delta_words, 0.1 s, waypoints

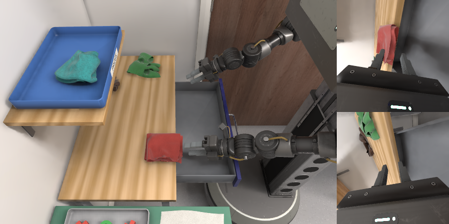R 90 740 773, -82 57 1, 57 82 -1, 30. L 65 785 421, -91 37 16, 37 93 -7, 44. Base. Camera 1557, -2 79 61, 100 2 0

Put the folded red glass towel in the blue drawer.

R right 0 L left 8 down 1 away 4 tipaway 0 B501500500
